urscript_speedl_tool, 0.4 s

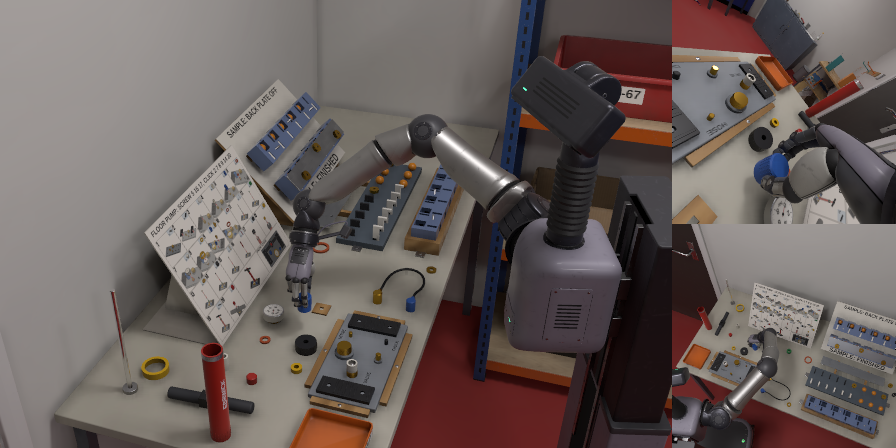R -66 1042 1362, 1 100 0, -25 0 -97, 25, tips 13 19 105, 20 55 106, 5 56 105, -9 36 47. Base. Camera 1126, 0 53 85, 100 0 0

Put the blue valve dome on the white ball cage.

speedl(in_tool([0.105, 0.115, -0.013, 0.02, 0.00, -0.72]), a=5)
rq_move(225)
set_thumb([0.000, 0.000, 0.000])
set_index([0.000, 0.000, 0.000])
set_middle([0.000, 0.000, 0.000])
set_ring([0.000, 0.000, 0.000])
set_base([0.000, 0.000, 0.000])
